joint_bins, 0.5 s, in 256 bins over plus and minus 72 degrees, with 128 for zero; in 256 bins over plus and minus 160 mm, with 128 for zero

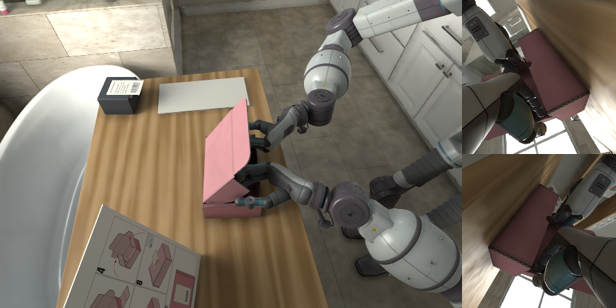R joints 50 45 -60 120 -38 -47 -1, 721 -120 107, 93 -37 -6, 37 93 5, 0, tips 20 44 152, 28 62 154, 7 65 152. L joints 32 28 -31 116 -2 -24 -55, 744 81 108, 98 17 -7, -17 98 -4, 13, tips 21 -40 153, 30 -71 154, 6 -75 153. Torso joints 496. Base. Camera 798 406 723, -7 -59 -81, -99 14 -2

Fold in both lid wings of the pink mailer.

128 128 128 128 128 128 128 0 128 128 128 128 128 128 128 128 128 117 133 132 140 125 127 130 56 129 132 129 128 122 129 128 123 129 128 128 128 128
